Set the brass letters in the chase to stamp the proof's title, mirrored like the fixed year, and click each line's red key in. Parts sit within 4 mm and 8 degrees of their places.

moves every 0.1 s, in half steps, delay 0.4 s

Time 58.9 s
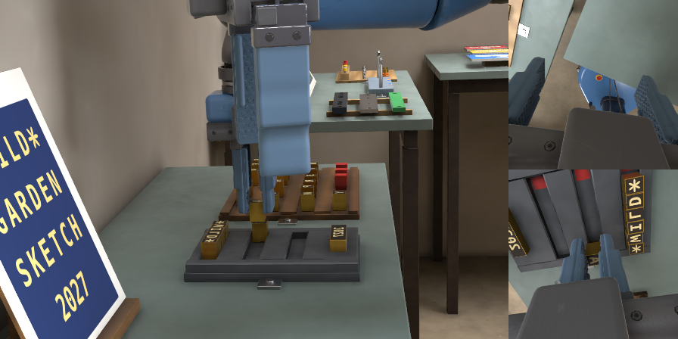C512 R495559478500600500401500513016e570493505 L498522380500600500486500599094e572487398

R502504502
hold
R500500500
hold
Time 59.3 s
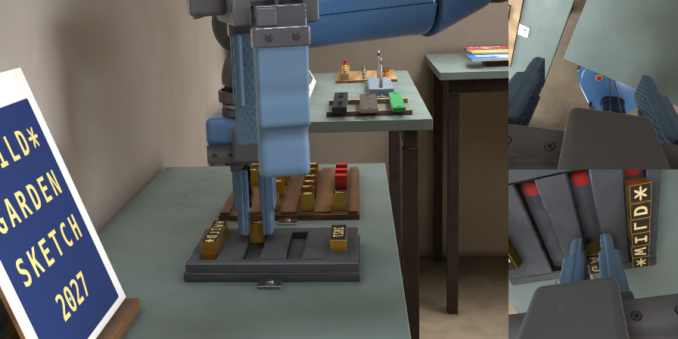C512 R495564478500600500401500513016e569492505 L498522380500600500486500599094e572487398

hold
hold
hold
R502482502
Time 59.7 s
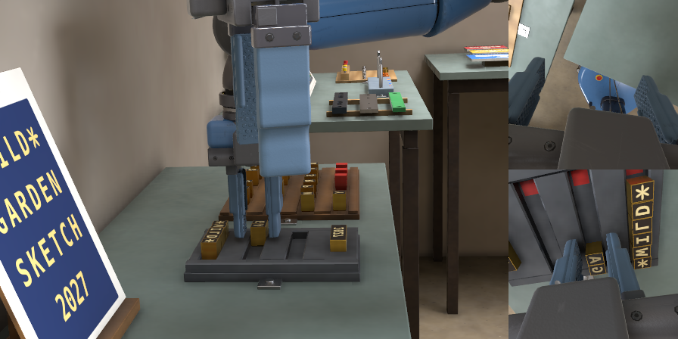C512 R495565478500600500401500513028e569492505 L498522380500600500486500599094e572487398

R503464508
R513464535500498500500
R523474562500496500500
R531486583500494500500
R535494593500494500500
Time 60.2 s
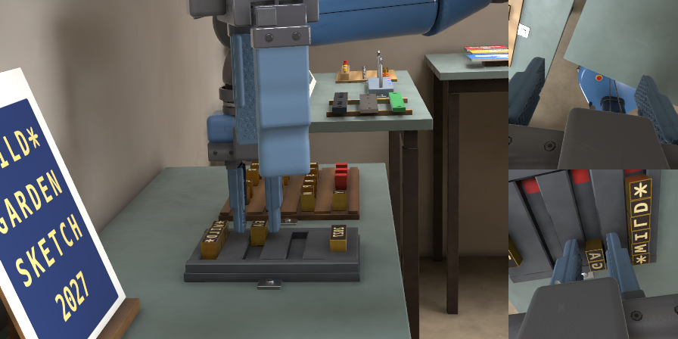C512 R495562479500600500401500513028e570492505 L498522380500600500486500599094e572487398

R534500597500494500500
R534500595
R534500595502496498500
R534502595502494498500
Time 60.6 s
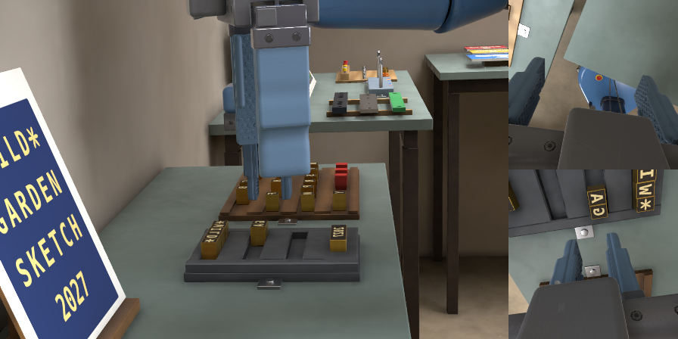C512 R501557493500600500400500509028e577495510 L498522380500600500486500599094e572487398

R533504591502494500500
R527506583
R521512562500496500500
R515518539
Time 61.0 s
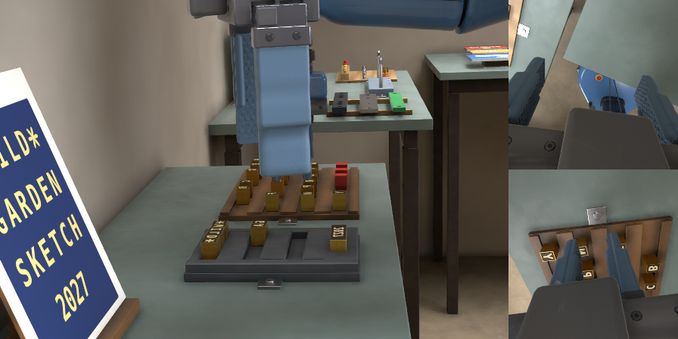C512 R508557515500600499400500506028e587497515 L498522380500600500486500599094e572487398

R508514519502498500500
R502504506
hold
hold
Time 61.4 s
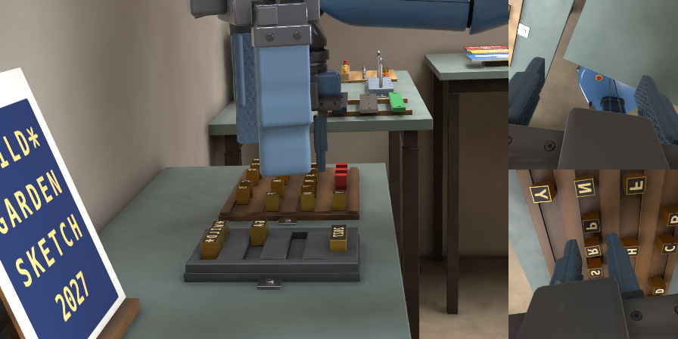C512 R513559531500600499400500502028e592497516 L498522380500600500486500599094e572487398

R500512500
R500522500
R500520498
R500514498500500500472
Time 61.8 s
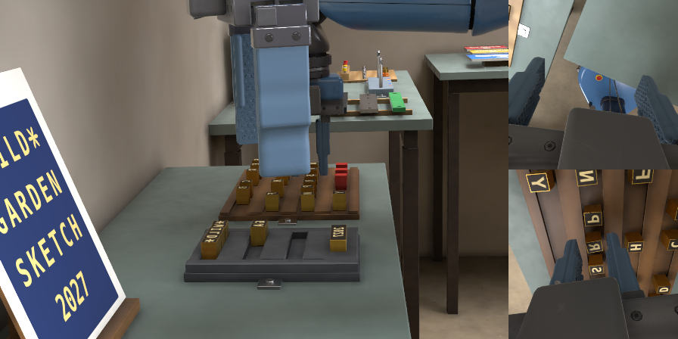C512 R514561532500600500400500502028e592497516 L498522380500600500486500599094e572487398

R500510500
hold
R500502500
hold
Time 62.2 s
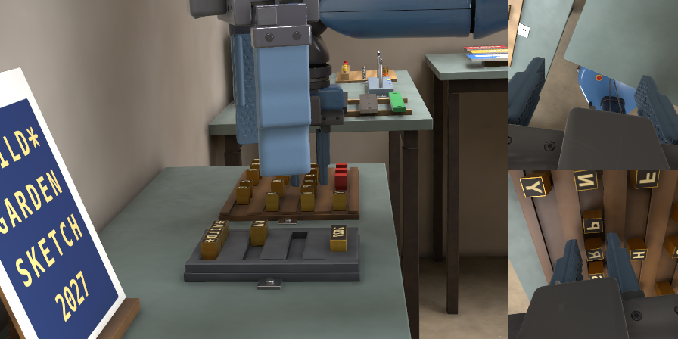C512 R514565532500600500400500502028e592497516 L498522380500600500486500599094e572487398

hold
hold
hold
R500482500
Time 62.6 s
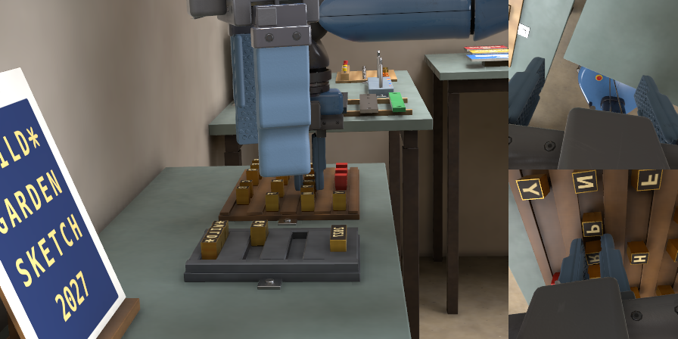C512 R514566532500600500400500502017e592497516 L498522380500600500486500599094e572487398

R498462496
R492452479500502500500
R485452457
R477466434500504500500
R472486419
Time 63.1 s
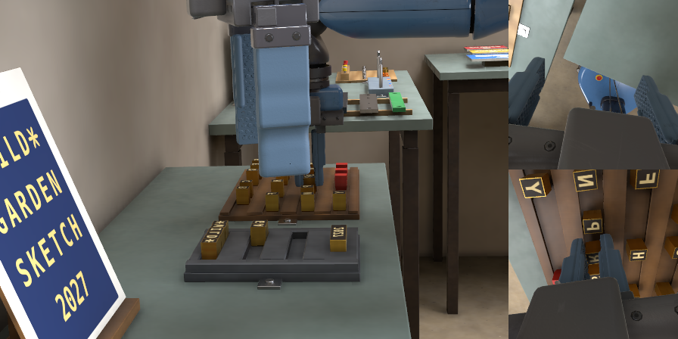C512 R514563532500600500400500502016e592497516 L498522380500600500486500599094e572487398

R469498413498504500500
R469500411498506500500
R469498411
R471498411500504500500
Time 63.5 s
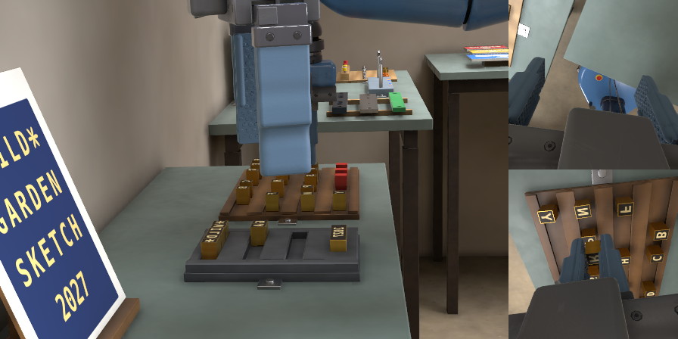C512 R510555521500600501400500504016e590497516 L498522380500600500486500599094e572487398

R471500411500504500500
R471500411498504500500
R471500415498504502500
R474504426498504502500
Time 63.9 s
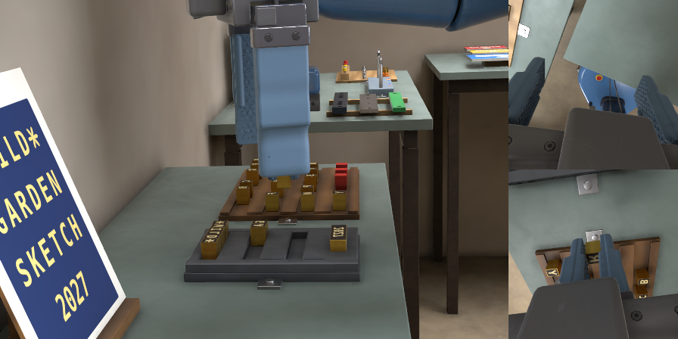C512 R503555501500600500400500507016e583496513 L498522380500600500486500599094e572487398

R480510444500504500500
R489514463500504500500
R495510482
R498502496
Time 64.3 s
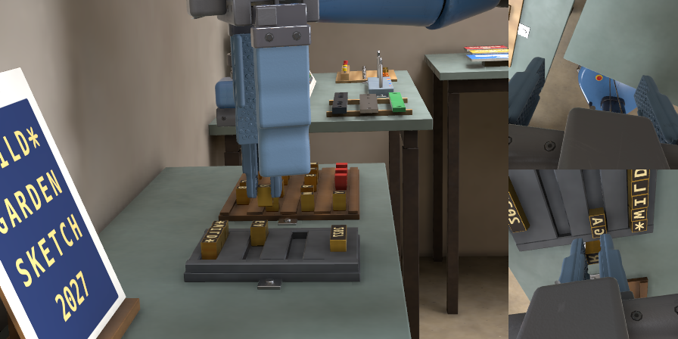C512 R497555482500600500401500510016e574494508 L498522380500600500486500599094e572487398

hold
hold
hold
R500516502
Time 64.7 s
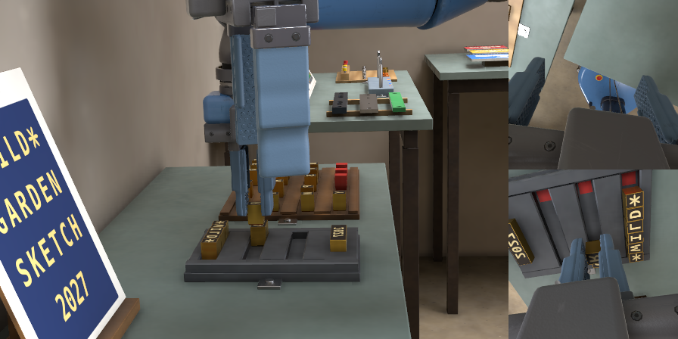C512 R495558474500600500401500513016e569492504 L498522380500600500486500599094e572487398

R500532502
R502530502
R502522502
R500516502
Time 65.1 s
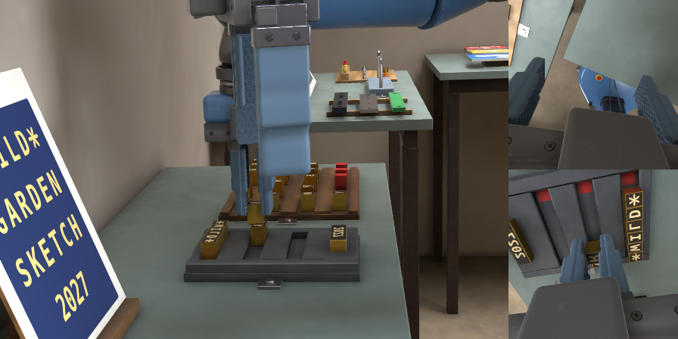C512 R495558475500600500401500513016e569492504 L498522380500600500486500599094e572487398

R500510502500498500512
hold
hold
R502500500
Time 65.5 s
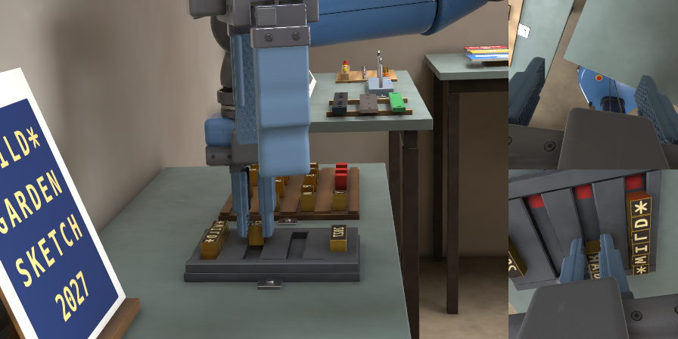C512 R495564475500600500401500513016e568492504 L498522380500600500486500599094e572487398

hold
hold
hold
hold
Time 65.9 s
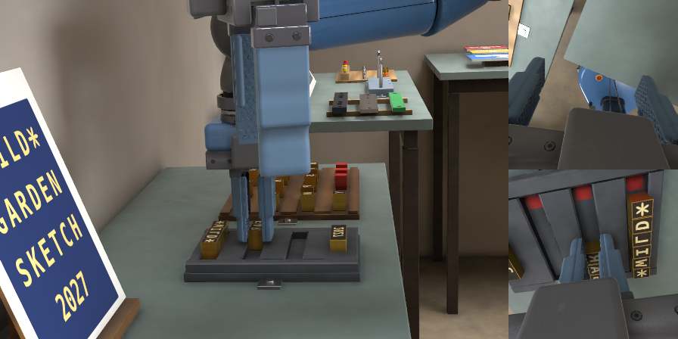C512 R495565475500600500401500512021e568492504 L498522380500600500486500599094e572487398

R500482502
R501466510
R501464536
R501472564
R499484584
R500496594
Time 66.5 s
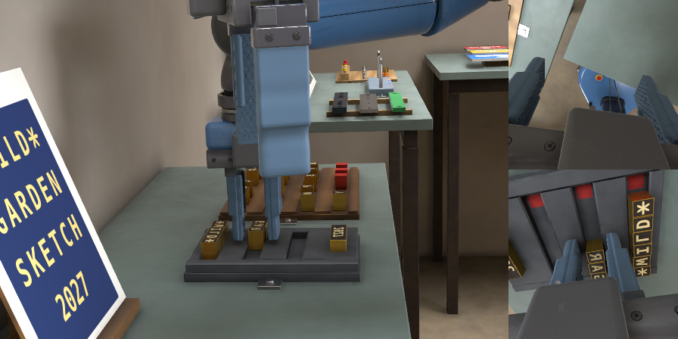C512 R495564475500600500401500512028e569492504 L498522380500600500486500599094e572487398

R500498598
R500500600
R498500600
R500500598
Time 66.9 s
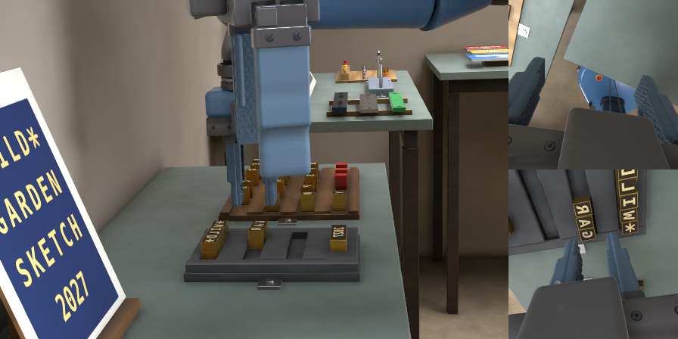C512 R495558488500600500401500512028e572493508 L498522380500600500486500599094e572487398

R500500600
R500500600
R500500600
R500500598500502500500
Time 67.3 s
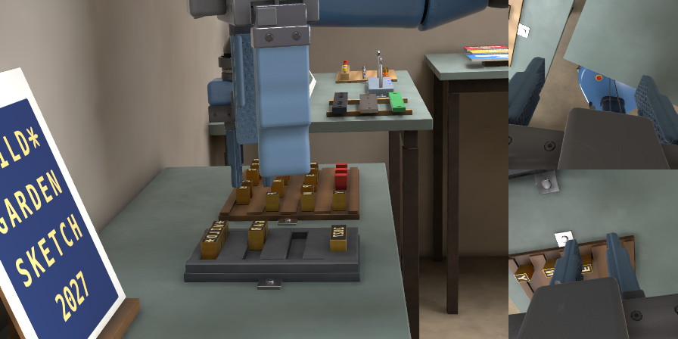C512 R494558510500600500401500512028e574494514 L498522380500600500486500599094e572487398

R500502592
R499506584
R499512564
R501516540
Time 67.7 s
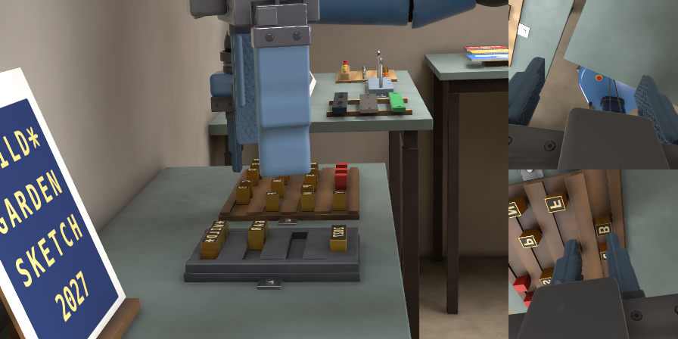C512 R494558533500600500401500512028e573494520 L498522380500600500486500599094e572487398

R500510520
hold
hold
hold
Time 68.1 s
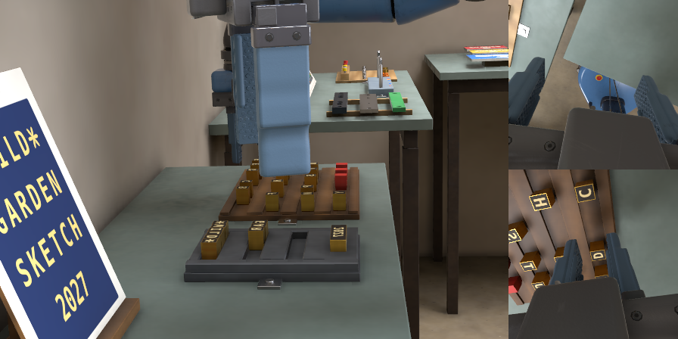C512 R494559551500600499401500512028e569492525 L498522380500600500486500599094e572487398

hold
R502512498
R502522498
R500520498
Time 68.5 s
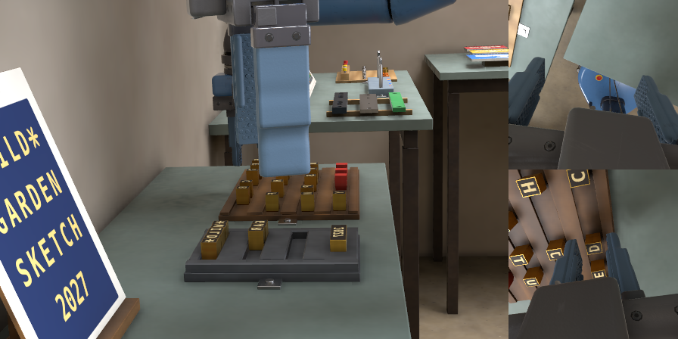C512 R494561554500600499401500512028e568492526 L498522380500600500486500599094e572487398

R500514500500500500472
R500510500
R500506500
hold
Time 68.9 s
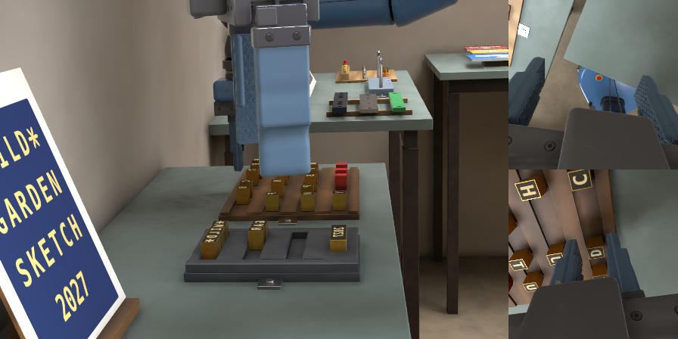C512 R494563553500600500401500513028e568492526 L498522380500600500486500599094e572487398

hold
hold
hold
hold
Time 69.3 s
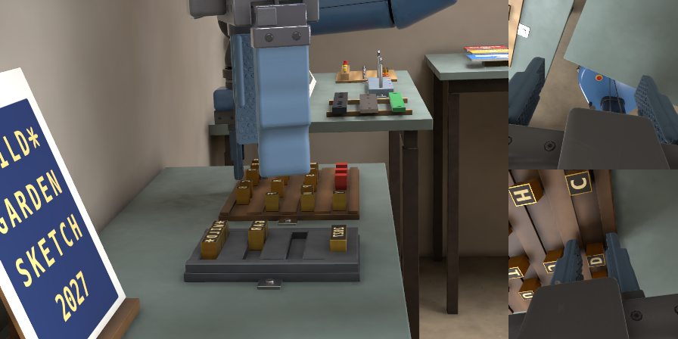C512 R494566553500600500401500512021e568492526 L498522380500600500486500599094e572487398

R500478500
R500458494
R500452470
R501456440
R501472414
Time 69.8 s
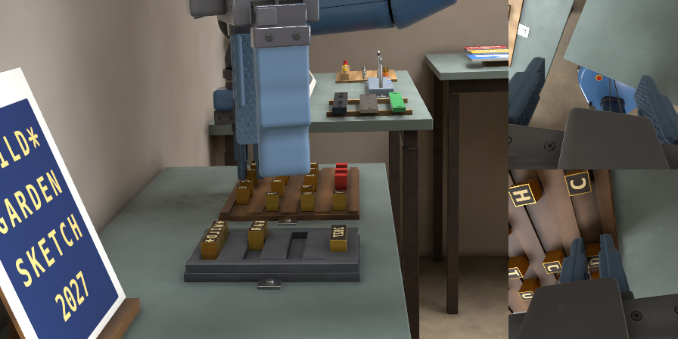C512 R494565553500600499401500512016e568492526 L498522380500600500486500599094e572487398

R500490400
R499498394
R499500392
R501500394
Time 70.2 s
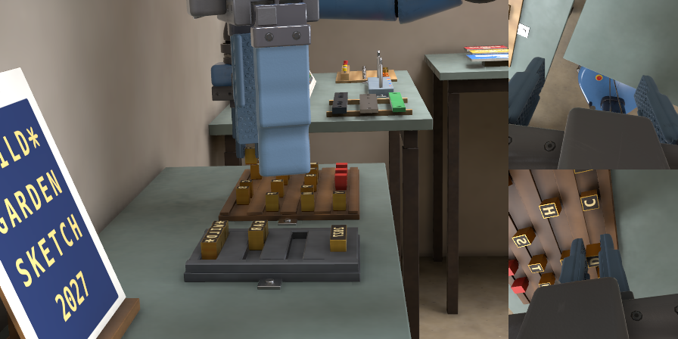C512 R494556544500600500401500513016e570493523 L498522380500600500486500599094e572487398

R501500394
R499500394
R499500394
R499498392
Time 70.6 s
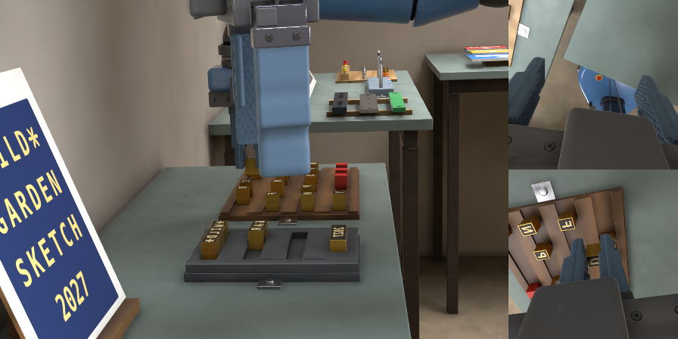C512 R494555520500600500401500513016e574494517 L498522380500600500486500599094e572487398

R499498394
R500502400500500500500
R499504410
R500510432
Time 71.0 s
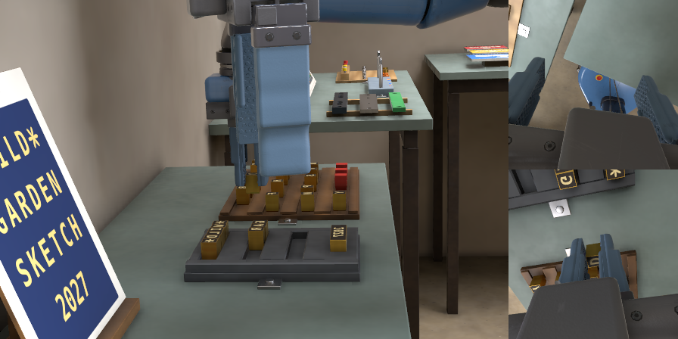C512 R494555496500600500401500513016e573494511 L498522380500600500486500599094e572487398

R500514454
R500512478
hold
hold
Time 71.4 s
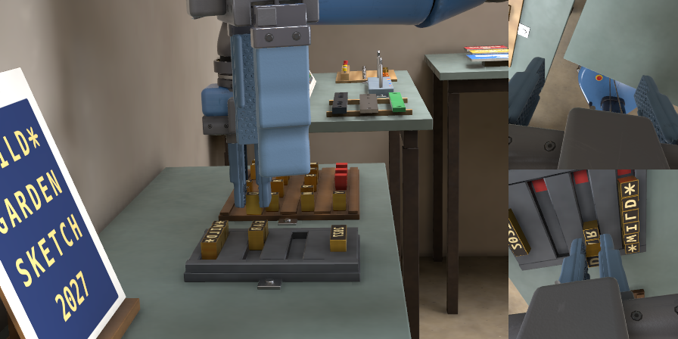C512 R494556475500600501401500513016e569492504 L498522380500600500486500599094e572487398

hold
hold
hold
R502514500
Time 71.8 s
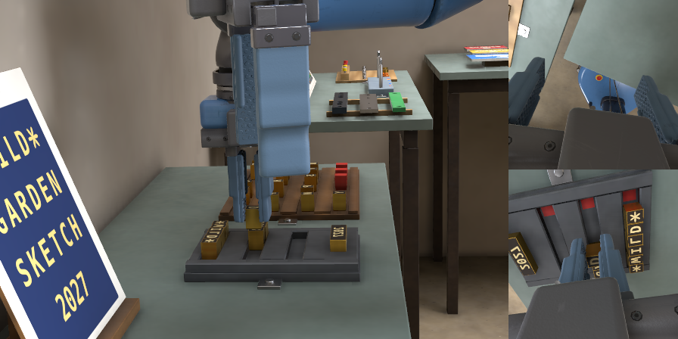C512 R494558471500600500401500513016e567491502 L498522380500600500486500599094e572487398

R502528500498500500500
R500528500
R500520502
R500514502
R500510502500500500512
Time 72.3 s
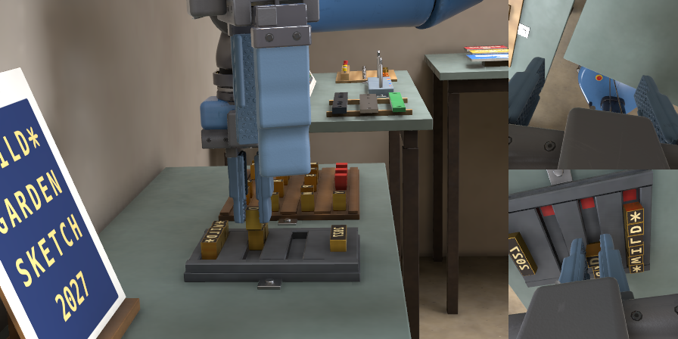C512 R494559471500600500401500513016e567491502 L498522380500600500486500599094e572487398

R502506502
hold
hold
R500498500
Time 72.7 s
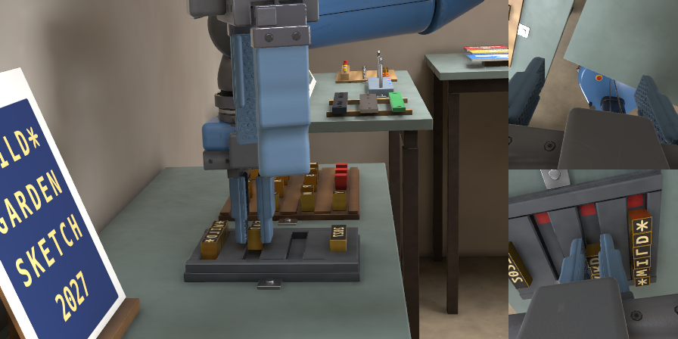C512 R494565471500600499401500513016e567491502 L498522380500600500486500599094e572487398

hold
hold
hold
R502482502
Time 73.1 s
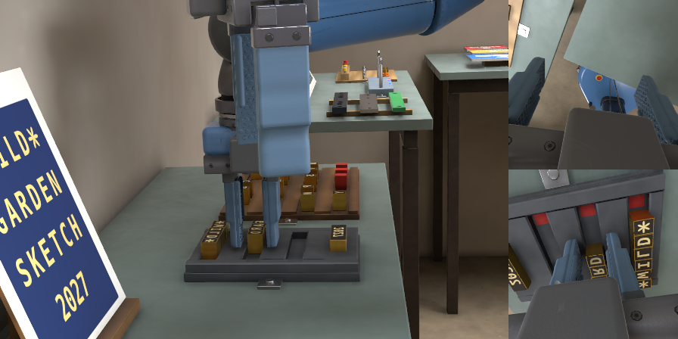C512 R495565471500600499401501513028e567491502 L498522380500600500486500599094e572487398

R501464510
R501462536
R503470564500498500500
R503484587
R502494598
R504500603
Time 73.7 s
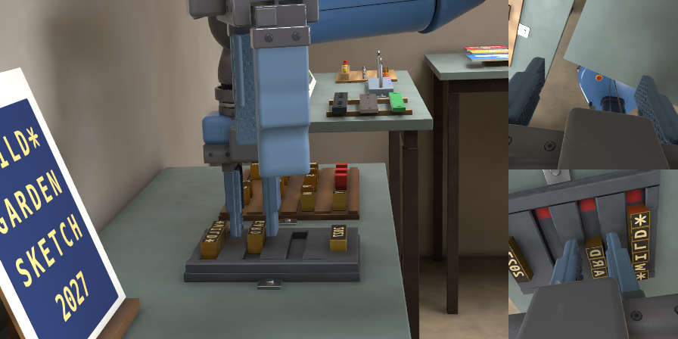C512 R495561472500600499401500513028e568491503 L498522380500600500486500599094e572487398

R502500602502498500500
R502500602
R502500602
R504500603502498500500
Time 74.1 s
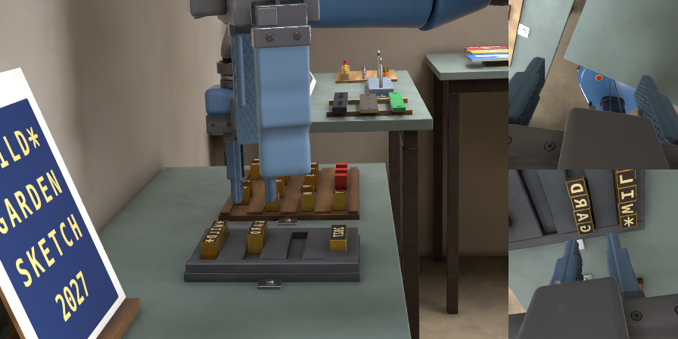C512 R495557490500600499401500512028e572494509 L498522380500600500486500599094e572487398

R504500603
R502500602
R502498602
R502498602502498500500
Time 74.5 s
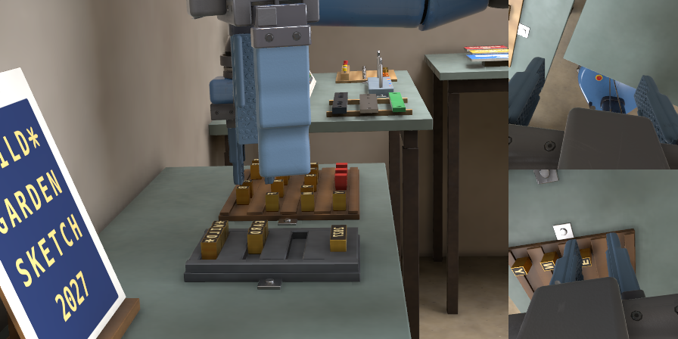C512 R495557513500600499401500511028e575494515 L498522380500600500486500599094e572487398

R502500600
R502502595500498500500
R501506586
R501512566
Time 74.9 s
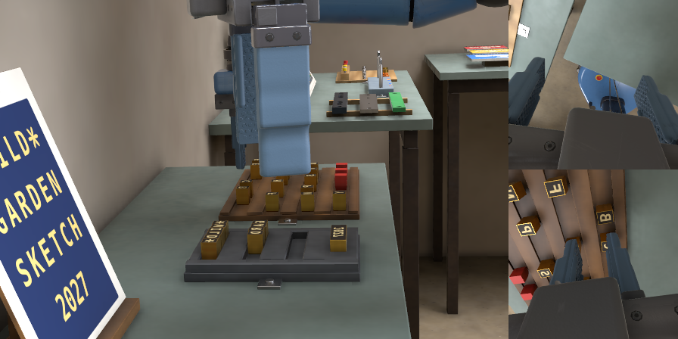C512 R495557536500600499400500510028e574494520 L498522380500600500486500599094e572487398

R500516544
R502512520502498500500
hold
hold
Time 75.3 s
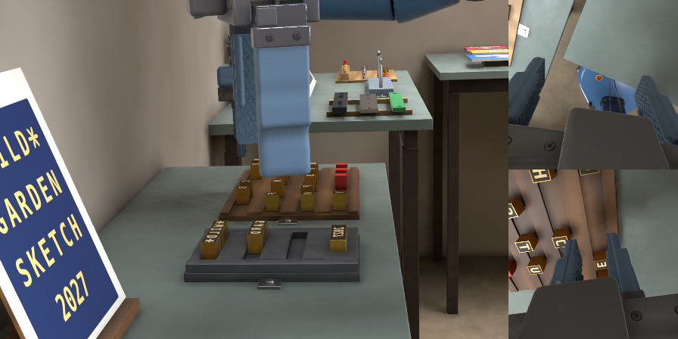C512 R496558557500600499400500508028e569492527 L498522380500600500486500599094e572487398

hold
hold
hold
R498512502
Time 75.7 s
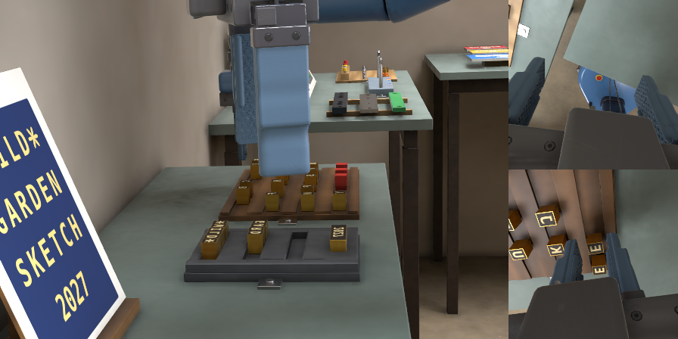C512 R496561563500600500400500507028e567491530 L498522380500600500486500599094e572487398

R498522502
R498520500
R500514500500502500472
R500508500
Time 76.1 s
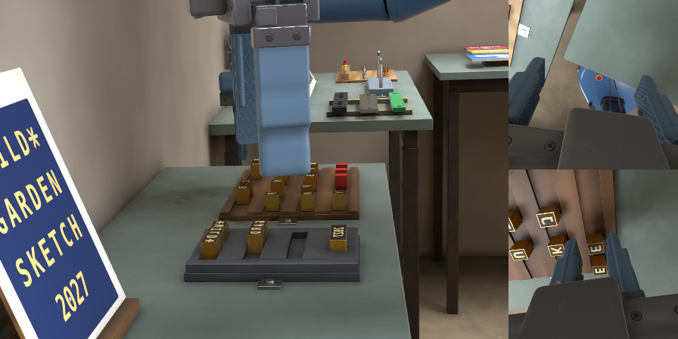C512 R496561563500600500400500507028e568491530 L498522380500600500486500599094e572487398

R500504500
hold
hold
hold
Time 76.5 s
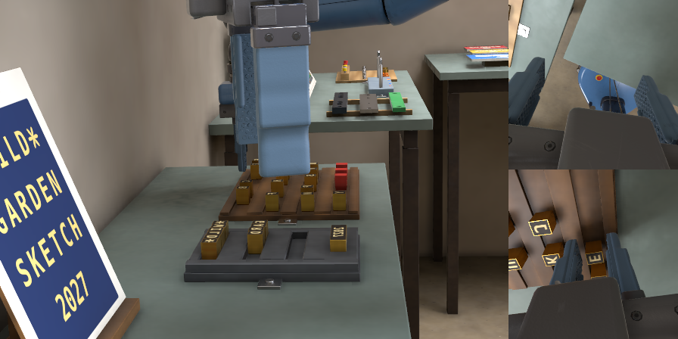C512 R495565563500600500400500508028e566490530 L498522380500600500486500599094e572487398

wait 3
R500478500
R498458496
R498450470
R501454440
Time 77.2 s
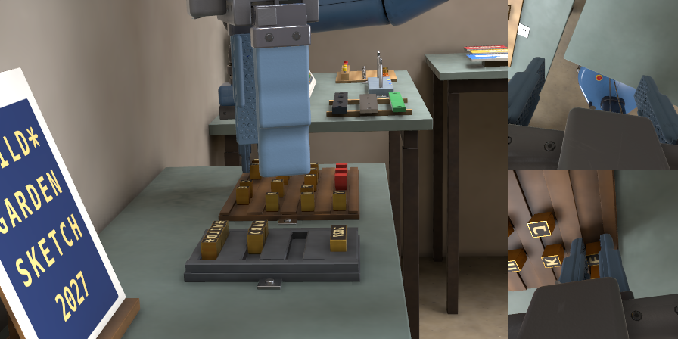C512 R495566563500600500400500508016e566490530 L498522380500600500486500599094e572487398

R499472414500502500500
R499490396
R497498391
R497500391
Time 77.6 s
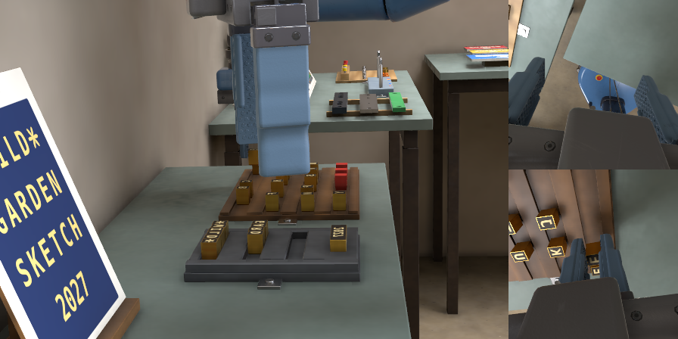C512 R495558560500600500400500508016e568491528 L498522380500600500486500599094e572487398

R497500391498502500500
R497500391
R497500391
R499500392500502500500
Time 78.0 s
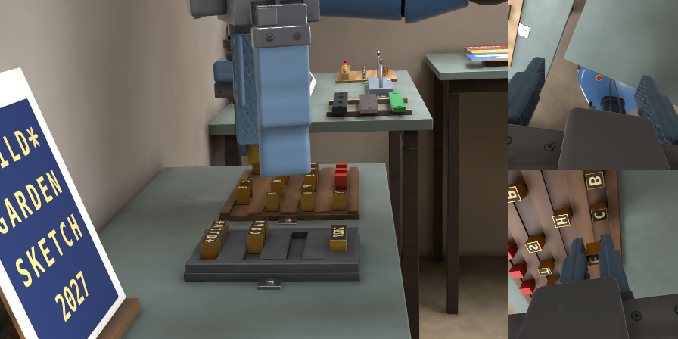C512 R495555539500600500400500509016e573494521 L498522380500600500486500599094e572487398

R497500391
R497500391
R497500391
R497500393498502500500
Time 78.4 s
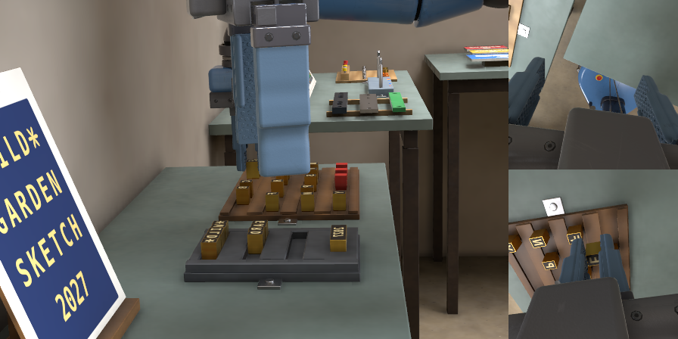C512 R494555515500600500401500510016e574494515 L498522380500600500486500599094e572487398

R496500399
R497504409
R498510430
R500514454
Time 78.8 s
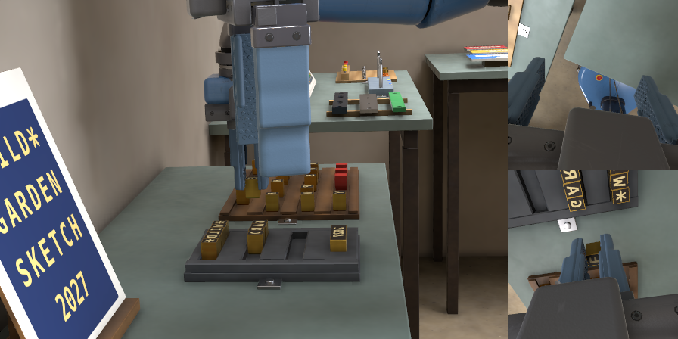C512 R494555490500600501401500511016e572493509 L498522380500600500486500599094e572487398

R500510478500502502500
hold
hold
hold
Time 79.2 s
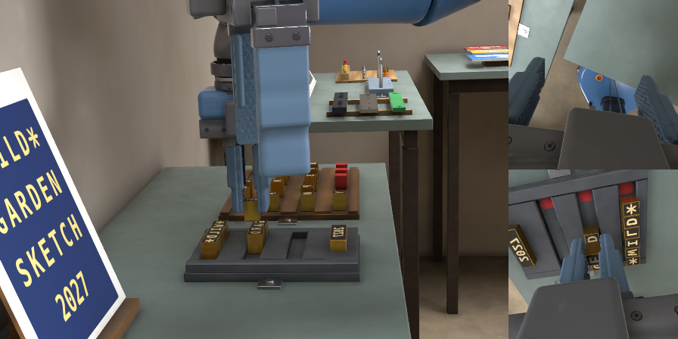C512 R494556470500600500401500512016e567491502 L498522380500600500486500599094e572487398

hold
hold
R500516500
R500530500498500500500
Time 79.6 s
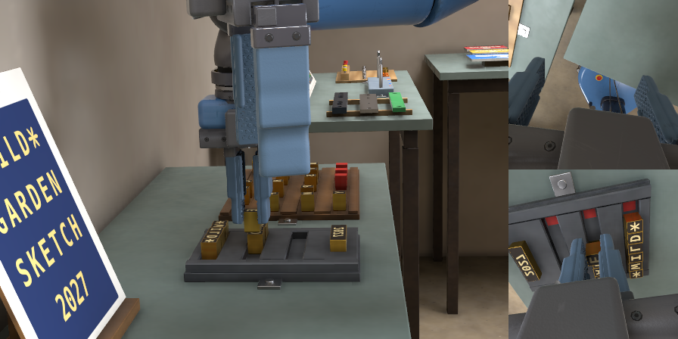C512 R494558468500600500401500513016e566491501 L498522380500600500486500599094e572487398

R500528500
R500520500
R502514500
R502510502500500500512
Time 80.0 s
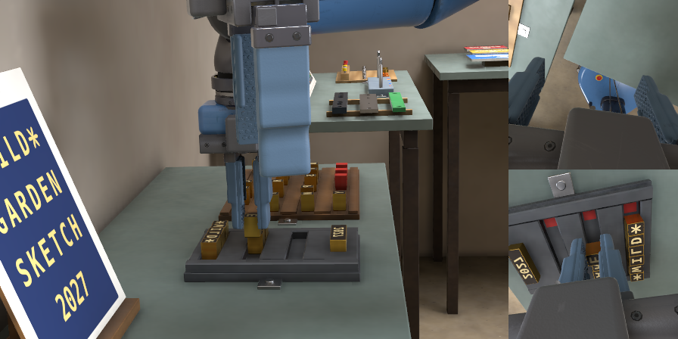C512 R494560468500600500401500513016e566490501 L498522380500600500486500599094e572487398

R500506502
hold
hold
hold
